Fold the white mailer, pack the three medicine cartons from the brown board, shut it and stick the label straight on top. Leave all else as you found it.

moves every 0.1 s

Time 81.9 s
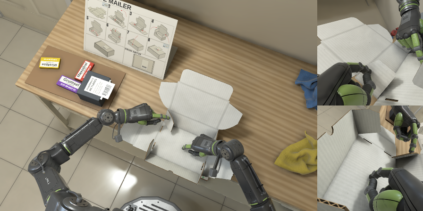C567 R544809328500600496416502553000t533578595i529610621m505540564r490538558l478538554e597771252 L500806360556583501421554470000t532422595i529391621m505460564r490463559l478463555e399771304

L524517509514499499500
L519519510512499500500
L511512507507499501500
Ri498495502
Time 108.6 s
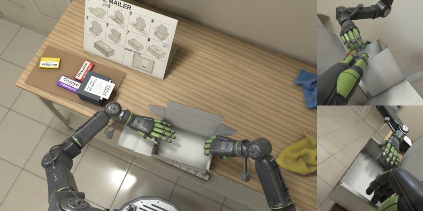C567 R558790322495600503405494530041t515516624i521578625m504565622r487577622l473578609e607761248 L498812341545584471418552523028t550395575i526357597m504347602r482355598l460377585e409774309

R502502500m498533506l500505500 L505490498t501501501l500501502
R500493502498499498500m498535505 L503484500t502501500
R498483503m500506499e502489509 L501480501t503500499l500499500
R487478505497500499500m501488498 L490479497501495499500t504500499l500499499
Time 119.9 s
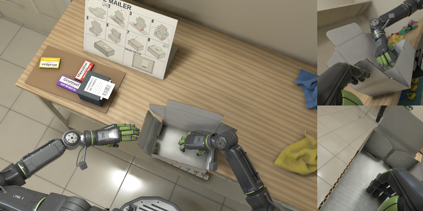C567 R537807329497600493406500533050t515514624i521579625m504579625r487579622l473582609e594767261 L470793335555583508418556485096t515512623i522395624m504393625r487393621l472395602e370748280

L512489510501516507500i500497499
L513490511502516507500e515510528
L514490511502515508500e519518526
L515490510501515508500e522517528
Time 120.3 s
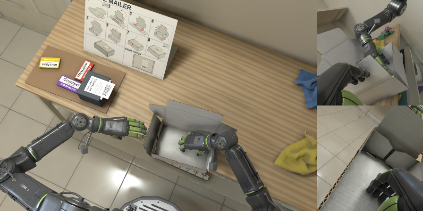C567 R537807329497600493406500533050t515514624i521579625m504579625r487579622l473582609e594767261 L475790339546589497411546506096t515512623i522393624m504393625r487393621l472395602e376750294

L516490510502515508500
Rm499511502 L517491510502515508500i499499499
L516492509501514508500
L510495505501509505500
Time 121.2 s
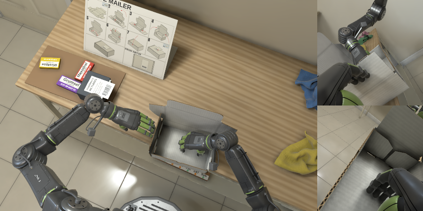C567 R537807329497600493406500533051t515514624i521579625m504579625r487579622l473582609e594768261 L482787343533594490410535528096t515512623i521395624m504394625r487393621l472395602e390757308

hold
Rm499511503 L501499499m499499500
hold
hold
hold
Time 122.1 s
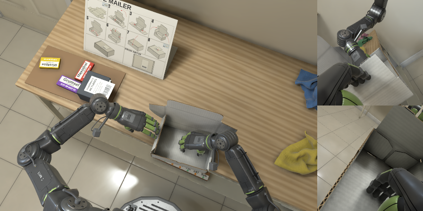C567 R537807329497600493406500533051t515514624i521579625m504579625r487579622l473582609e594767261 L487785341533594489411535529094t515508624i521400626m504398625r488398621l472399604e394759311

L517501494t500494500i500504499m500506500r500506500
L516502495500500499500t500495500i500503500m500505500r500506500l500496498
L514505495499500498500t500496500i500504500m500505500r500506500
L512507496499500497500t500495500i500504500m500505500r500506500
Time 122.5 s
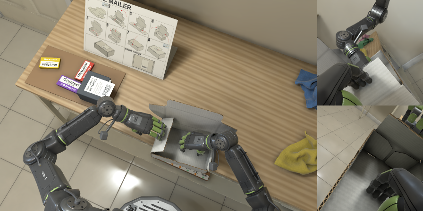C567 R537807329497600493406500533050t515514624i521579625m504578626r487579622l473582609e594767261 L494786339535593489412536529077t515500624i521409626m504407625r488405621l472397603e397762312

Rm499513502 L512509496499500497500t500495500m500505500r500506500
L511510496499500497500t500496500i500503500m500505500r500506500
L510509497499500497500t500496500i500504500m500505500r500506500
L510508497499500497500t500496500i500504500m500505500r500506500
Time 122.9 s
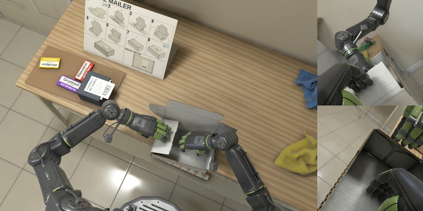C567 R537807329497600493406500533051t515514624i521579625m504579626r487579622l473582609e594767261 L499790337540591487414542529064t515494624i521416626m504414625r488414621l472395602e400766311

L509507497t500496500i500504500m500505500r500505500
L507507497500500501500t500496500i500505500m500505500r500505500
L506506498501500502500t499496500i500505500m500505501r500505500
L505506499501500503500t500496500i500505500m500504501r500505500
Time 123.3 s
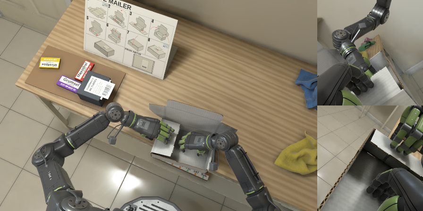C567 R537807329497600493406500533051t515514624i521579625m504580626r487579622l473582609e594767261 L502793336540591487414542528053t515490624i521422626m504421625r488421621l472395602e402768311

Rm499512502 L504505499502500505500t500496500i500506500m500504501r500505500
L502505499503500508500t500496500i500506500m500505500r500504500
L502504499503500510500t500496500i500506500m500505500r500504500
L501505500504500511500t500496500i500501500m500501500r500504500
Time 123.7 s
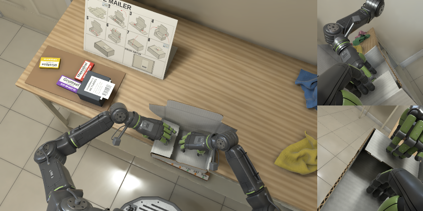C567 R537807329497600493406500533051t515514624i521579625m504580625r487579622l473582609e594767261 L503795336530595490410532530043t515485624i521428626m504426625r488426621l472395602e404766313

L500506500504500513500t500496500r500504500
L500507499504500514500t500494499i500505499m500502499r500506500
L500508499505500514500
L500509500505501513500
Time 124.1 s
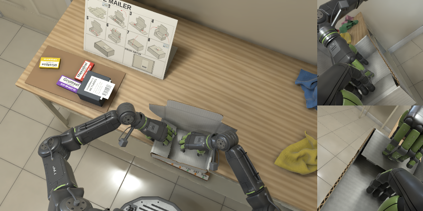C567 R537807329497600493406500533051t515514624i521579625m504580625r487579622l473582609e594767261 L503798336510599496406511531036t515480624i521430625m504428625r488432621l472395602e409764318

Rm499511502 L499510500504503512500
L498512500504504510500i500501500
L497512500503504507500t500497500i500504500m500503500r500503500
Rm498510502 L496511500502504504500l500501500
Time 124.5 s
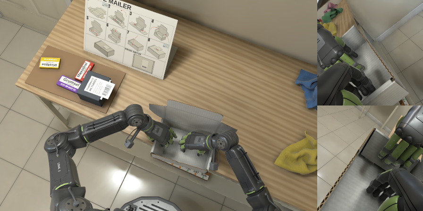C567 R537807329497600493406500533051t515514624i521579625m504580625r487579622l473582609e594767261 L502803336496600502407495536032t515478624i521432625m504429624r488434621l472395602e413763321

L496510499501503502500r500503500
Rm498510503 L495509499500503501500t500498500i500505499m500502500r500503500
L495506500t500498500m500502500
Rm499507503 L496504501500501500500l501517507
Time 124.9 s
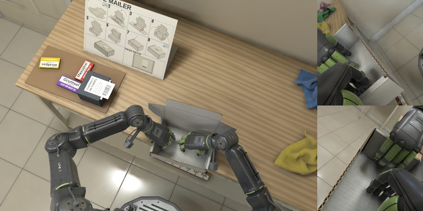C567 R537807329497600493406499533053t515514624i521579625m503583626r487579622l473582609e594767261 L500806336494600503409493540027t515475624i521434625m504433624r488438621l472396602e413764321

hold
Rm500504502 Lt500497499i500505499m500501500
R500499500500500500500m500503502 L500499500t500496499l500505502
Rm500502502 Lt500495499i500506499
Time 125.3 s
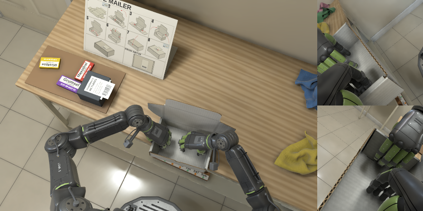C567 R537807329496600494406498533053t515514624i521579625m504585627r487579622l473582609e594768261 L500807336494600503409493540026t516475623i521434625m504434624r488438621l473413609e413764321

Rm500500501 Lt500493499i500508499m500502500r500502500
Rm500498500 Lt500490498m500503500
Rm500497499 Lt501489497i500509498m500503499l500499500
R500501498m500496499 L499500499t501487497i500510497m500504499r500502500
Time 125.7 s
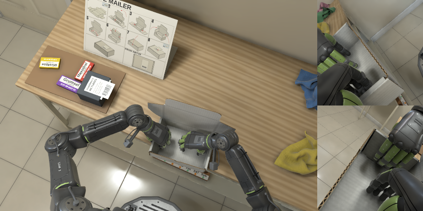C567 R536807330496600494406498533053t515514624i521579625m504585627r487579622l473582609e594768261 L500807337494600503409493540024t516475624i521435625m504436625r488439621l472414610e413764321

R501504497499500498500m500496499 L497502499t501486496i500511497
R501507495497500497500m500496499 L495504500t501485496i500511497
R502508495m500495499 L494504500498501496500t501484496i500512497r500502499l500499500
R502508495m501494499 L493504501495501489500
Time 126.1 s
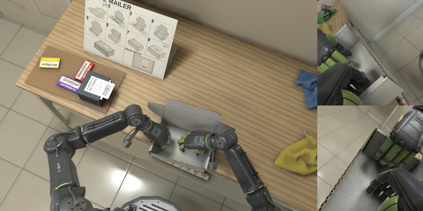C567 R536807329497600493406500533053t515514624i521579625m503584625r487579622l473582609e594768261 L500807337496600502409495541023t516473623i521435625m504436624r488439622l472413610e412764320

Rm501493500 L492504501493500485500t501483496i499514496m501504499r500503499
Rm501492501 L493504501492500484500t501484495i499516495m501506498l501499500
Rm501493501 L495503500494500489500
Rm501493501 Lt501485495i500518494m500507497r501506498
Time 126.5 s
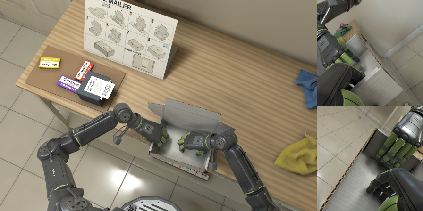C567 R536808329497600493406500533051t515514624i521579625m503581624r487579622l473582609e594768261 L499807337519598492411520540018t515468622i521435626m504436625r487438622l473412610e406767314

Rm501493501 L499502499t502484496i499519494m500508497r501506498
Rm501493502
L500501498502500505500t502483495i499518494m500507498
L502502497505500512500t503481493i500518493m500506498r500504499
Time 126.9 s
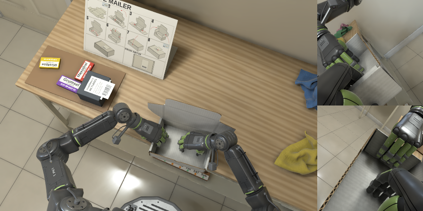C567 R536807329497600493406500533051t515514624i521579625m504579625r487579622l473582609e594768261 L498807337516598493410518540011t515466622i520440625m504440624r488442621l473412610e406766315

L504502497507500516500t503480493i500518493m500507498
Rm501495501 L504502497507500516500t503479492i499519493r500503499
L502502497505500512500t503476490
R503508496497500497500 Lt504473489i499518493m501505499r500501500
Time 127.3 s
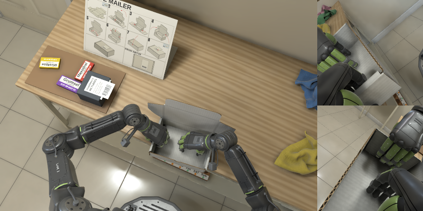C567 R536807329497600493406499533051t515514624i521579625m504579625r487579622l473582609e594768261 L498808337495600502409494541006t515466623i520445624m504445622r488445620l473412610e412764320

Lt504473488
Lt504474488i499517493m500504499
Rm500497501 Lt504472487i498519492m500505498r500501500l500499500
hold
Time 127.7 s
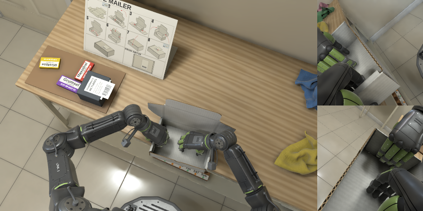C567 R536807329498600493406500533050t515514624i521579625m504578625r487579622l473582609e594768262 L498808337494600503409493541004t515464622i519445624m504446623r488445620l473412610e412764320

Lt505473488m500505498r500501500
Rm500498501 Lt500487495i496509496m500502499
Lt497500499i494500499m500499500r500499500
L501502497t497502500i495497500m500496501r500496500l500498499
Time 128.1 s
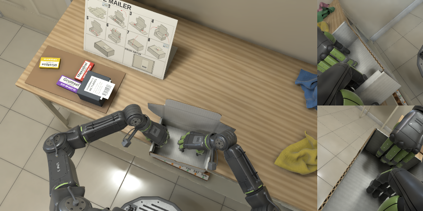C567 R536807329498600493406500533050t515514624i521579625m504578625r487579622l473582609e594768262 L498808337494600503409494541005t517465623i522445625m504446623r488446620l473412609e412764320

L501501498t499504500i498495500m500495500r500495500l500496499
Rm500498501 L500490502499498498500r500495500l501500500
Rm500499502 L497476507498494494500i499498500l500503501
R504507496 L496467508498493493500t500500501i500496500m500496501r500495501l500503501
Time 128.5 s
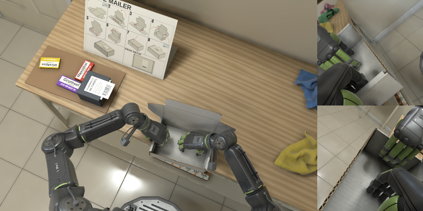C567 R536807329498600493406500533050t515514624i521579625m504579625r487579622l473582609e594768262 L498803338498600501407498537014t515469623i519440625m504441623r488440620l473411609e410762320

L496465504498494494500t500500501i501496500m500495501r500495501l500506500
L493466503t500500501i501497500l500508500
L489470503i501498500m500498500l500510500
L491480503
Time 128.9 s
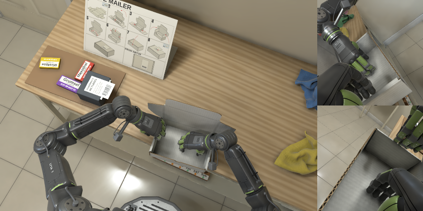C567 R536807329498600493406500533051t515514624i521579625m504579625r487579622l473582609e594767262 L495789340503600499405504532019t514469624i520435625m504435624r488436621l473420610e405757320

L496492500t500501500i501500500l500508500
Lm500500501r499499500l500509500
Lt501502501l500508499
Rm499499501 Lm500500501
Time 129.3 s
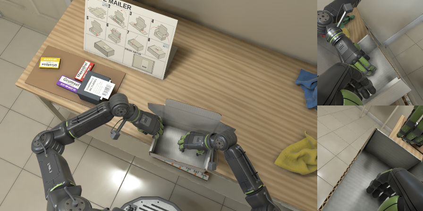C567 R536807329498600492406500533050t515514624i521579625m504579625r487579622l473582609e594767262 L493787341503600499405503532020t514470624i521435625m504435625r488435621l472430610e405756321

hold
L501501500
Rm500499502 L502505501500499500500
L502510501
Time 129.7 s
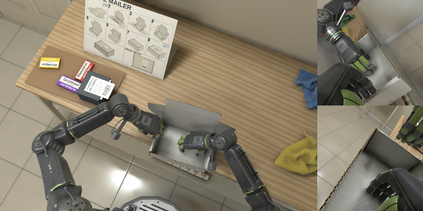C567 R536807329498600492405500533051t515514624i521579625m504579625r487579622l473582609e594767262 L494789341503600499405504531022t515472625i521435625m504435626r487435621l472432609e405757320

L501512500
Rm500500502 L500512500
L498514500m500499500
L496517500i500498501
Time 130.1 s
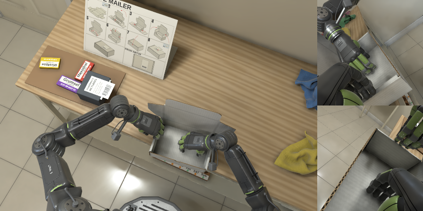C567 R536807329498600493406500533051t515514624i521579625m504580625r487579622l473582609e594767262 L494791341506600499405506531020t515472625i521437624m504437624r487435621l472432609e405758319

L496517501i501497502m500497501
L496517501
Rm501498501 Li501496503m500496501
hold
Li500495503m499496501
Rm501498501 Lm499496502
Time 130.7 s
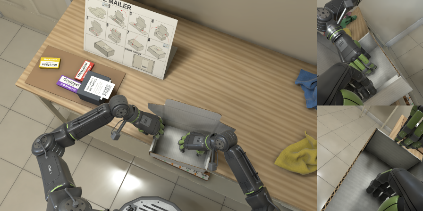C567 R536807329498600493406500533051t515514624i521579625m504580625r487579622l473582609e594767262 L494791341507600499405507531021t515472625i521437624m504435625r487435621l472432609e404758319

Rm501497501 L496516500i500494503
L498509500
L499502500i500494502
L501495500i500494502
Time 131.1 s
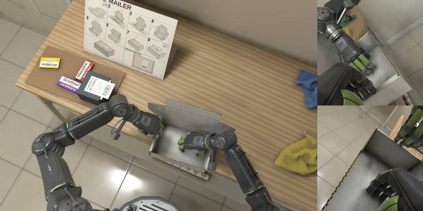C567 R536807329498600493406500533051t515514624i521579625m504580625r487579622l473582609e594768262 L494791341505600498405506531023t515472625i521435626m503433626r487435621l472432609e405758320

Rm500498502 L503491499i500495501m501500500
L503492498i500500499m501502499
Li500504498m500503499
Lm500502499
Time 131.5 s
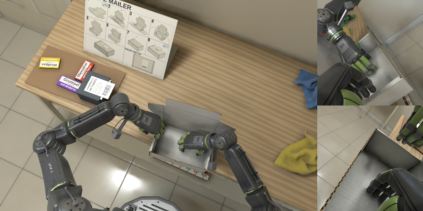C567 R536807329498600492406500533050t515514624i521579625m504579625r487579622l473582609e594767262 L494788341503600499405504531024t515472625i521432626m504433626r487435621l472432609e406757321

Rm500499502
L500500500
L500504499
L501509499
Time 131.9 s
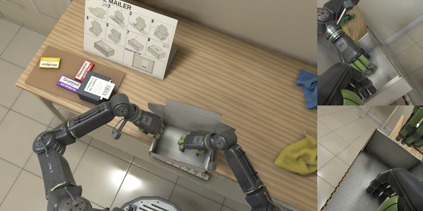C567 R536807329498600492406500533050t515514624i521579625m504579625r487579622l473582609e594767262 L494790341503600499405503531023t515472625i521434626m504434625r487435621l472432609e405757320

Rm499499502 L500512499
L499512499
Rm499499501 L497516500
Rm500499501 L496519500
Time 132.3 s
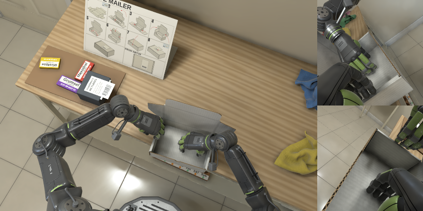C567 R536807329498600493406500533051t515514624i521579625m503580626r487579622l473582609e594767262 L495791341506600499405506531021t515472625i521436624m504435625r487435621l472432609e405759320

L495519501
Rm501498501
Li500498502
Lm500499501
Li500497502
Rm501497501
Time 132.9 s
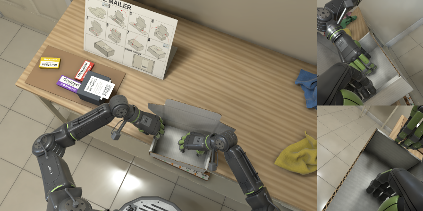C567 R536807329498600493406500533051t515514624i521579625m503580625r487579622l473582609e594767262 L495791341507600499405507531022t515472625i521436625m504435625r487435621l472432609e405759319

L496516500i500497502
L496509500m500500501
Rm501497501 L497500500i500497502e499494503
Rm501497501 L499493499
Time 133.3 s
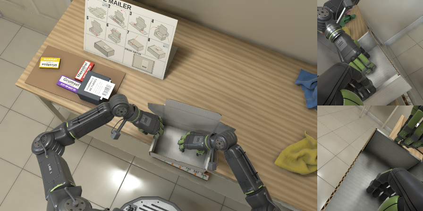C567 R536807329498600493406500533051t515514624i521579625m504579625r487579622l473582609e594768262 L494791342505600498405505531023t515472625i521433626m504434626r487435621l472432609e404758320

L503488498501502501500
L511489497501508500500i500502499
R503503496 L515497497500511501500
R501488496498501498500m500499502 L510507498500509501500i500502499
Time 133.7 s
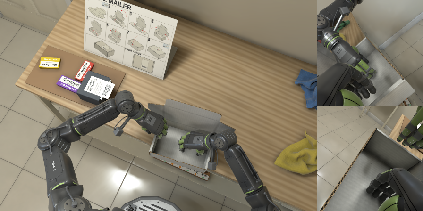C567 R536807329499600491406502533050t515514624i521579625m505579626r487579622l473582609e594767262 L498788341503600498409504542022t515472625i521434626m504435626r487435621l472432609e410757323

R499473497 L504514499500505500500
R498461499m499501500 L500519498
R501460498m499501499 L499519498
R508462497 L500511498501500500500
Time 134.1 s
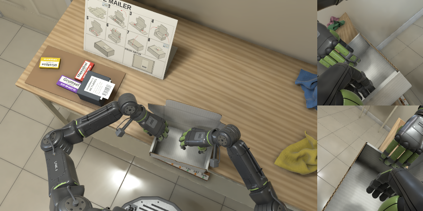C567 R537791328500600491406503534050t515514624i521579625m504579626r487579622l473582609e596762264 L498796341503600498410504544022t515472625i521435626m504435626r487435621l472432609e411760322

R511468496m500501499
R507483497
R502495498
hold
hold
